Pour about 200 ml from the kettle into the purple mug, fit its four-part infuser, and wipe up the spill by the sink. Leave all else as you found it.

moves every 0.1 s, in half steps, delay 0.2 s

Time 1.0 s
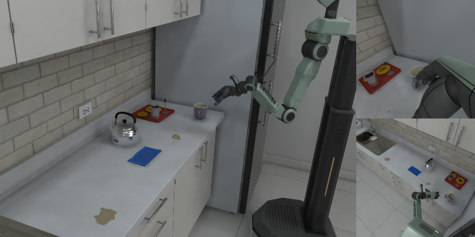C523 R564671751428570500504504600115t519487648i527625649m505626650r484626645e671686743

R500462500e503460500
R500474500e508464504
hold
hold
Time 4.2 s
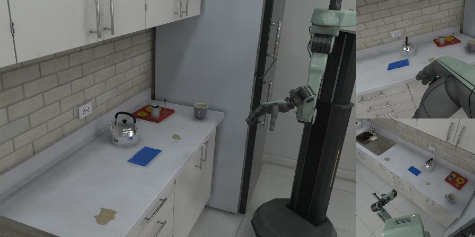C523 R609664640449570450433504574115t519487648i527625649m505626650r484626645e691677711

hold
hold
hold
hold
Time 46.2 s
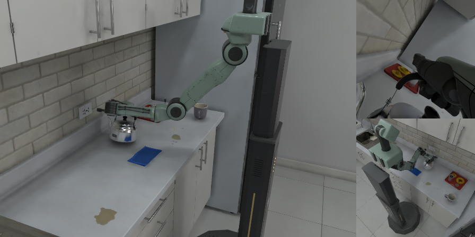C523 R431699729511587547532452582000t567619593i530550569m507552563r484550559e504657668

R500520500
R500516500500500500500i500501497m500502498
Rt502500500i500502506m500500508r500500508
Rt505498501i499509521m500506528r500504528
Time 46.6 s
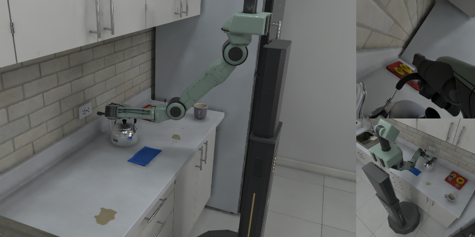C523 R430703729511587547532452582000t567619593i530550569m507552562r484550558e503657668

R502506499t511495502i499515531m500516543r500514541
Ri500516526m500519533r500516532
Rt507497501i501511515m501512517r500511516
Ri500505505m501505506r500506506
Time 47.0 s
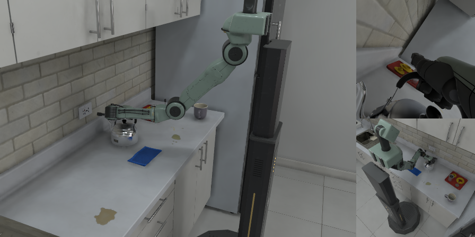C523 R431704729511588547532452582000t576615595i529563599m506564602r484560597e503657668

Ri500503501m500502504
hold
R498498494
R494494489
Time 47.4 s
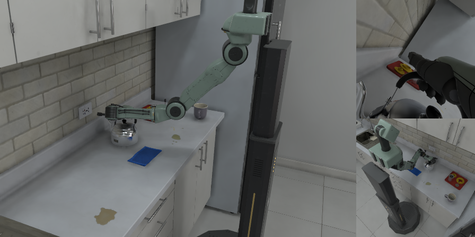C523 R431704729511588547532452582000t579614595i529569604m507570609r484566603e503657668

R491490482
R488488477
R490490480
R492494486i500503505m500503505r500503505
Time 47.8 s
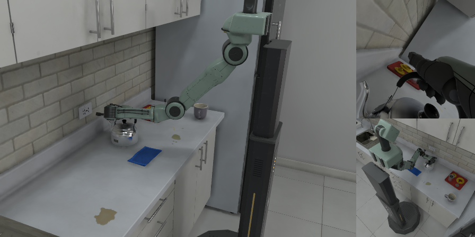C523 R429703725511588547532452582000t579614595i529569604m507570609r484566603e502656666

R497496492i500510512m500512513r500509510
R499498498i501520518m500516515r499517517
Ri501526517m500525517r499524518
Ri501516508r499516512
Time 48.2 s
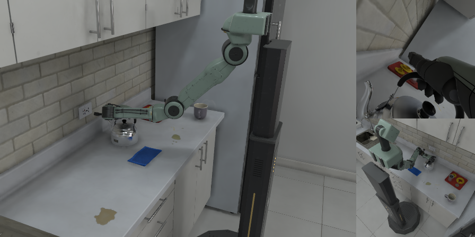C523 R428702723511588547532452582000t579614595i529580616m507581621r484575614e501655665

Ri500508503m500514506r499511506
hold
hold
Rr500501500
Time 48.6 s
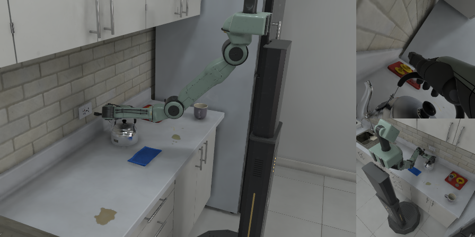C523 R428702723511588547532452582000t579614595i530597626m507601633r483593627e501655665

hold
hold
R500490500
R500480500
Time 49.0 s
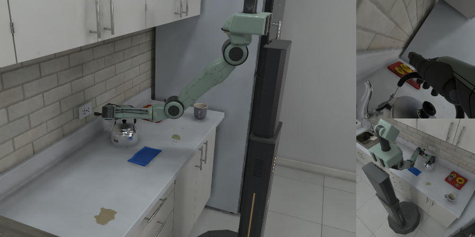C523 R428702723511588547532452582000t579614595i530597626m507601633r483594627e501655665

R500462500
R502444499
R500428500
R501420502
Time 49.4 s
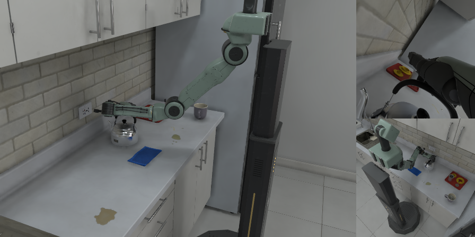C523 R428694723511588547532452582000t579614595i530597626m507601633r483594627e502656665

R501424502
R501436502
R500456500
R500474500
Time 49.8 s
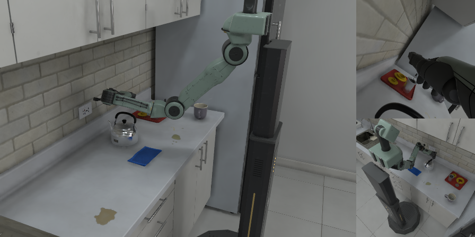C523 R428678723510588547532452582000t579614595i530597626m507601633r483594627e501655665

hold
R500498500
R500500500
hold
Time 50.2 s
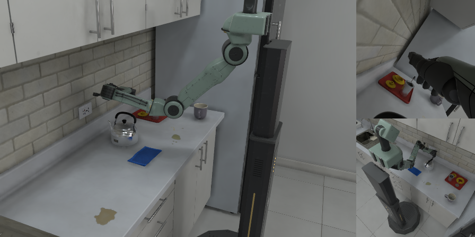C523 R428674723511588547532452582000t579614595i530597626m507601633r483594627e500654665

hold
Rt508489507i499503507m499495499r500499500
Rt513456529i496512519m499478492r500487496
Rt494420548i493521522m500461480r501470484
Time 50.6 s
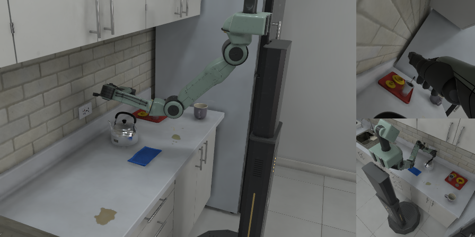C523 R428674723511588547532452582000t581612597i530598628m506600632r483594627e500654665

Rt449397545i492522513m501462467r503460463
Rt436416525i494512503m502475468r504469460
Rt451450505i497505499
Rt479478496m501496491
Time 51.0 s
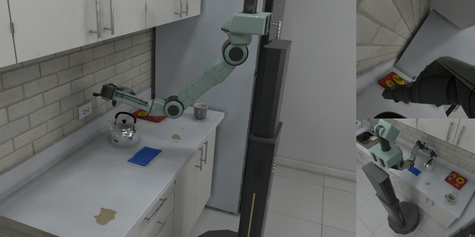C523 R428674723511588547532452582063t547508651i521624649m507557600r486552592e500654665

Rt487492498m500498496r500499496
Rt492497499r500500498
hold
hold
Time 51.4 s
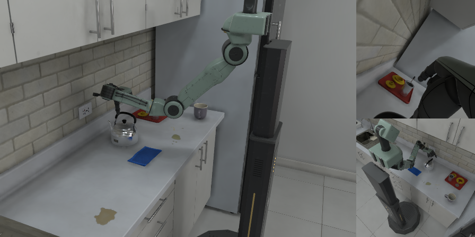C523 R428674723511588547532452582083t521487648i520625648m508552590r486548580e500654665

hold
hold
hold
hold
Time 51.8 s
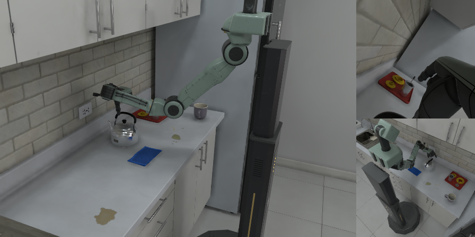C523 R428674723511588547532452582083t520487647i520625648m508552590r486548580e500654665

hold
hold
R500490500
R501478504500498500500t500506501i499492502
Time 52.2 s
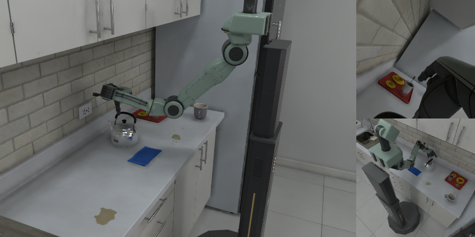C523 R428674723511588547532452582083t520487647i520625648m508552590r486548580e500654665

R507472522498492497500t500509501i499489502
R516472545497486492500t500508501
R524490572494478489500t500506500i500495500
R528510591492472486500t499505500i500496500
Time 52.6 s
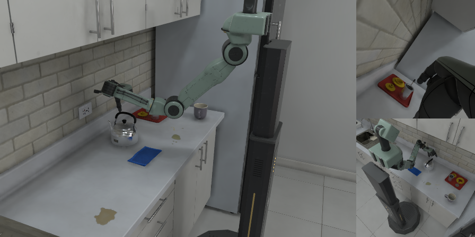C523 R429669728511588546526453584069t520495649i519615650m508552590r486548580e502656668

R531520599494468485500t499504500
R531522599494466485500t500509501i501491501m500500498r500500498
R531522599492468486500t500501500i500499500m500501500r500500499
R531522602492468486500t500507500i500494500m500500499r500500499
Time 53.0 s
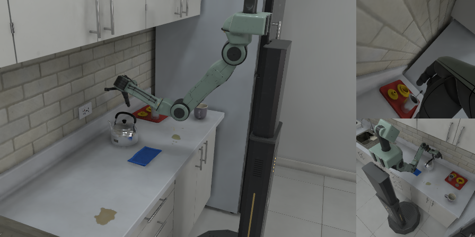C523 R436672749510590543501457590060t519501649i520609650m508552589r486548580e512663676

R531522602492466486500t500497499i500504499m500500501r500500501
R532522601492466486500
R531520599492468486500t500496500
R530520600492468486500
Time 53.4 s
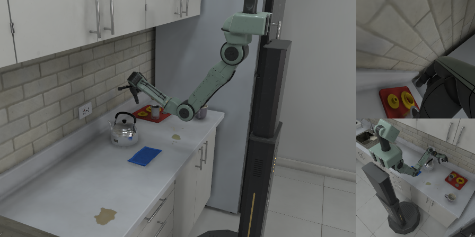C523 R443677771511591539473464590059t519503649i520609650m508552589r486548579e521666686

R530522600493466488500
R530522600493466488500
R530522600492468486500
R531520602492468486500
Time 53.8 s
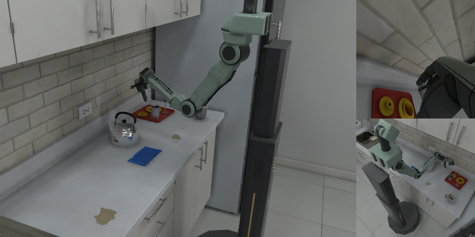C523 R449681792512592537448474582061t519501649i520611650m508552590r486548580e525664698

R531520602492468486500
R531522599492468486500
R529520596492468486500
R527518590492470489500
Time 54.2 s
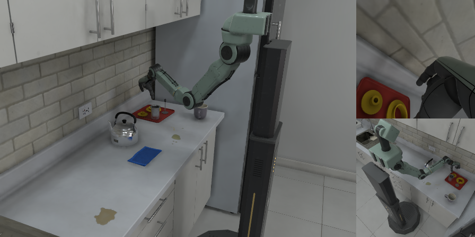C523 R456686814515593534428487568061t519501649i520611650m508552590r486548580e527656714

R524516579493474490500
R521516569493478490500
R515512551495482494500
R509506533498488497500
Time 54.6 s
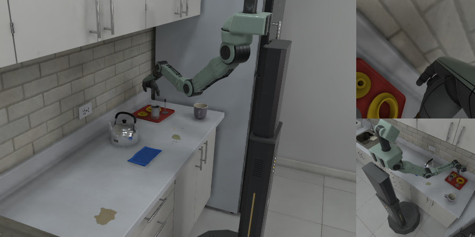C523 R462690832517593532415498553061t519501649i520611650m508552590r486548580e527643730

R505502516499494498500
hold
hold
hold
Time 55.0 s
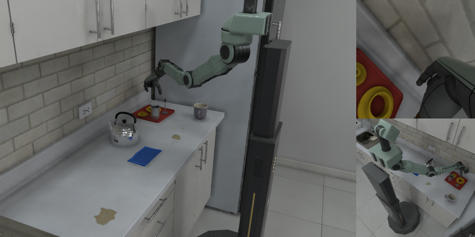C523 R463691837517594531412500548061t519501649i520611650m508552590r486548580e527637735

hold
R500504500
R500514500e500514500
R499530498e500532500
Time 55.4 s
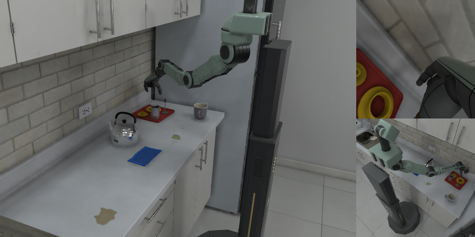C523 R463691837517593531412500548061t519501649i520611650m508552590r486548580e527637735

R499544498e499542498
R500550500e500542500
R500548500e500540500
R500540500e500540500
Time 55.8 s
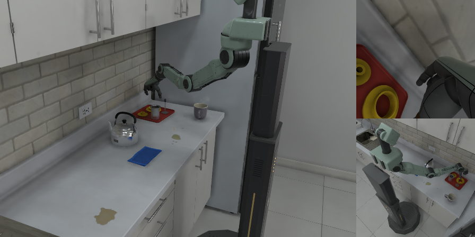C523 R463700837517593531412500548061t519501649i520611650m508552590r486548580e527645735

R500526500e500540500
hold
hold
hold
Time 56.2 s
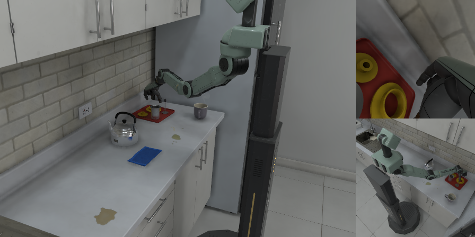C523 R463706837517594531412500548061t519501649i520611650m508552590r486548580e527652735

hold
hold
R499510498
R500518497
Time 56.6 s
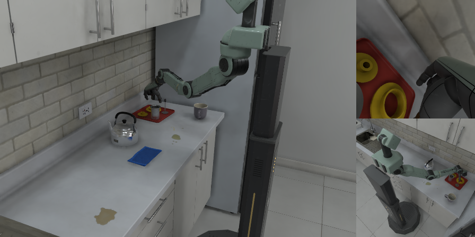C523 R463706837517593531412500548061t519501649i520611650m508552590r486548580e527652735

R502532496
R500542497
R500544497
R499536498
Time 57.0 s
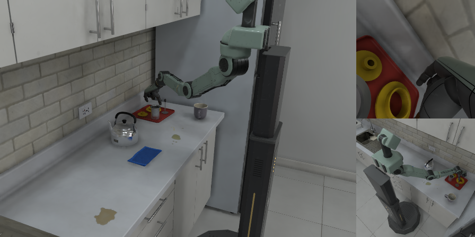C523 R463713836517594531412500548061t519501649i520611650m508552590r486548580e527652734

R500528500
R500520500
hold
R500502500
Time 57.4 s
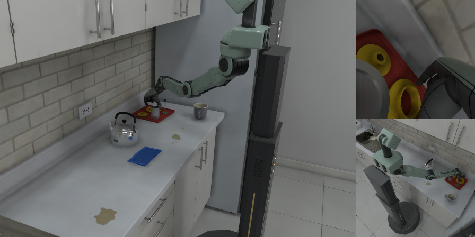C523 R463719836517594531412500548061t519501649i520611650m508552590r486548580e526651735

hold
Rt500501500i499497500
Rt500504500i499493500
Rt500508500i500491500
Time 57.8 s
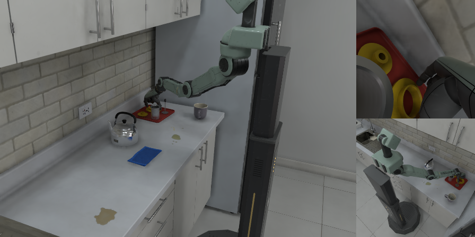C523 R463720836517593531412500548061t519501649i520610650m508552590r486548580e526651735

Rt500510500i500490500
Rt500511500i500494500
Rt500510500i500494500
Rt500498500i500499500
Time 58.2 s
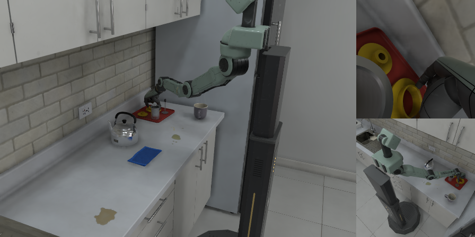C523 R463720836517593531412500548045t519511649i519599650m508552590r486548580e526651735

Rt500502500i501493500m500500499r500500499
Rt500507500i501488500m500500496r500500496
Rt501514499i502486499
Ri501488499m500500496r500500496
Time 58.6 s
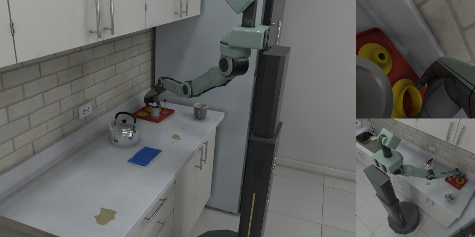C523 R463720836517593531412500548044t519512649i519596650m508553588r486548578e526651735

Rt501516499i501486499m500500496r500500497
Rr500500497
Rm500500496r500501497
Rm500500496r500501497
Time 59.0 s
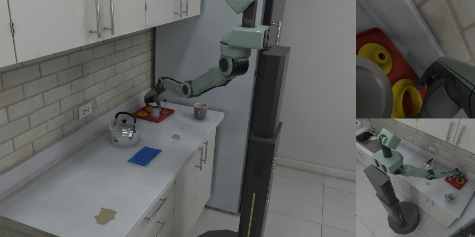C523 R463719836517593531412500548043t519513649i519596650m508553583r486548574e526651735

R500498500
R500490500m501500497r500501497
R500478500m501501497r500501497
R500456500
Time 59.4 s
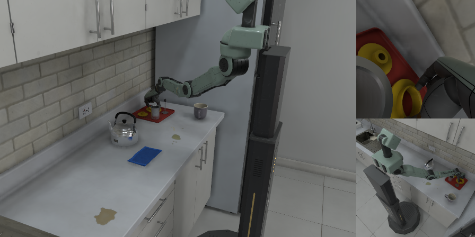C523 R463719836517594531412500548043t519513649i519596650m508553579r486550570e527652735

R499436498m500501498r500502498
R499414498
R502402499
R506394498
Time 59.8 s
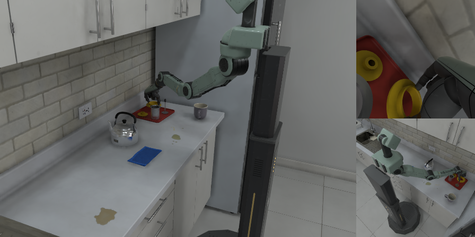C523 R463705836516593532412499548043t519513649i519596650m509554576r486552567e527653734

R513396498499504498500
R534406492499508498500
R557422483499512498500
R579452476500516500500
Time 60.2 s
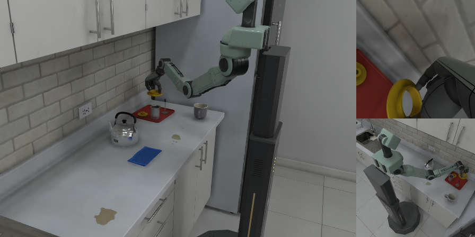C523 R467683835518593531413500550043t519513649i519596650m509554576r486552567e527652735

R594478475500518500500
R601500472497520500500
R601510472498520497500
R600518470498520497500
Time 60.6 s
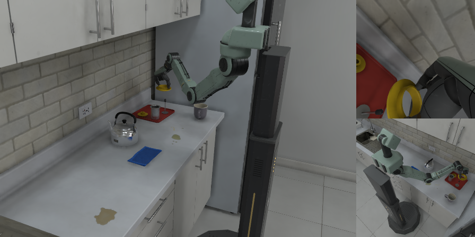C523 R486677829521593529420499561043t519513649i519596650m509554576r486552567e536662730

R600518470499522498500
R601518472499522498500
R601516472499520498500
R601518472499520498500
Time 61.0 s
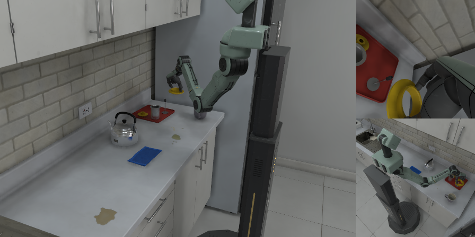C523 R508680822525593526431499572043t519513649i519596650m509554576r486552567e545673723

R601518472499520498500
R601518472499520498500
R599516472499520498500
R587514476497518500500
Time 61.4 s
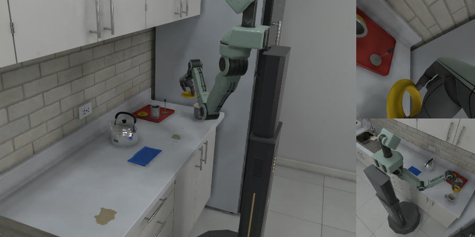C523 R530684816528593522442499581043t519513649i519596650m509554576r486552567e555680716

R568514482499516498500
R542516489498510497500
R518516494
R506512498
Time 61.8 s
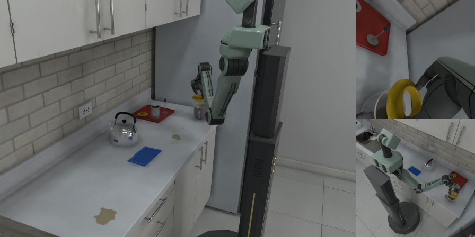C523 R545687811531594518451500587043t519513649i519596650m509554576r486552567e560684711

hold
hold
R500498500
R500500500
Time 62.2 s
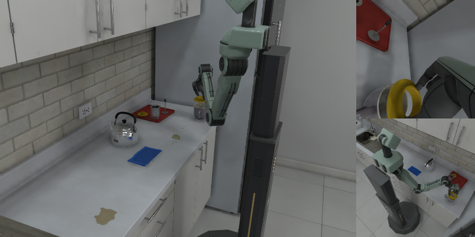C523 R546688811531593517451501587043t519513649i519596650m509554576r486552567e560685710

R500504500
R498510501
R497520502
R497528502
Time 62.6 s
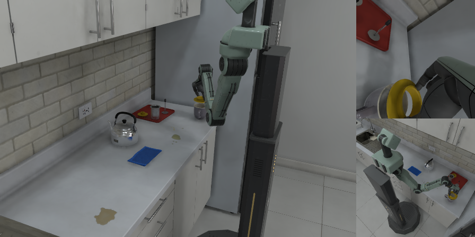C523 R546689811532593517451501587043t519513649i519596650m509554576r486552567e561685710

R498528501
R498522501t502515499
R498520501
R500518500
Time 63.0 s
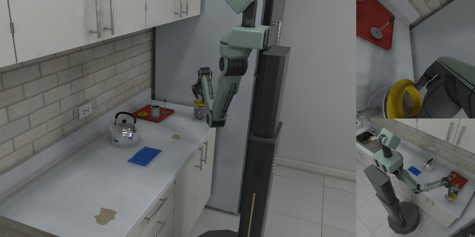C523 R545695812532593517451501587043t519513649i519596650m509554576r486552567e561686707

R499516498
R499512498
R500506500
hold
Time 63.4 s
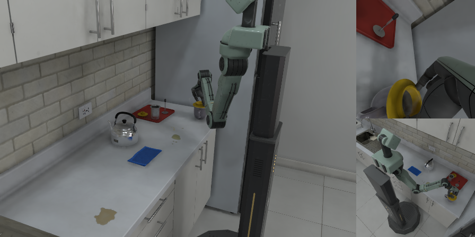C523 R545699811532593517451501587043t520513649i519596650m509554576r486552567e561687705

hold
Rt500512499i501489499
Rt500504500i500496500
Rt500499500i500501500
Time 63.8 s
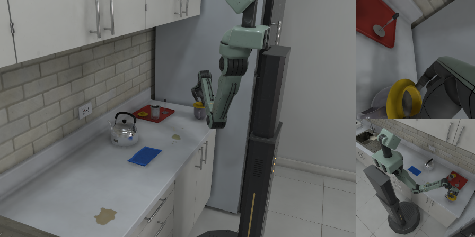C523 R545699812531593517451501587043t520513649i519596650m509554576r486552567e561687705

hold
Rt500499500i500501500
Rt500499500
Rt500497500i500503500
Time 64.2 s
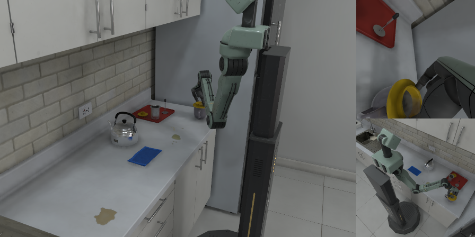C523 R545699812531593517451501587046t520511649i519598650m509554576r486552567e561687705

Rt500494500i500509500m500499504r500498504
Rt500493500i501509500m500499507r500497507
Rt500496500m500500507r500497508
R500498500t500499500m499500507r500499507
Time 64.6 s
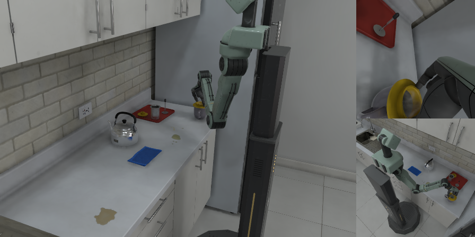C523 R545699812531593517451501587055t520505649i519606650m509553579r486550571e561687705

R500490500m499500507r500499505
R500478500r500500504
R496458498m500500503
R486446498500496500500t500497500i500503500
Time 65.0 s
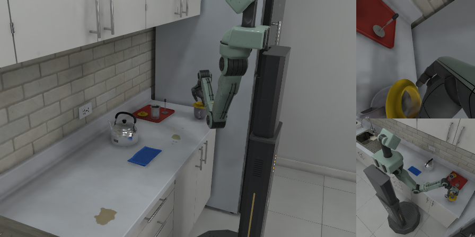C523 R545696812531593517451501587057t520504649i520608650m508553589r486548579e561686706

R455454493500486500500
R423472490498476501500
R405490486498472501500
R399502485498470501500
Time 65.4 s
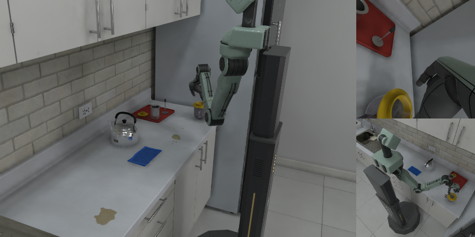C523 R533687810529594521440501580061t520501649i520610650m508553589r486549580e557684711

R399506485500470503500
R400506487500470503500
R402506486500468503500
R401506484500468503500
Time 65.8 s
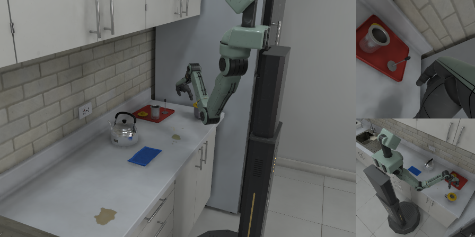C523 R513688808524594525426501567061t520501649i520610650m508553589r486549580e551682711

R399506485500468503500
R400506487498470501500
R400506487498470501500
R406506488500470503500
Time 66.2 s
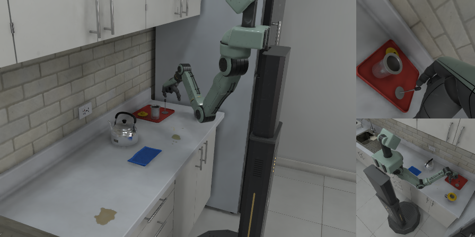C523 R491690805517594529412501547061t520501649i520610650m508553589r486549580e544679713

R417504489500474503500
R433504490500478503500
R455502493500486503500
R475502496500492503500
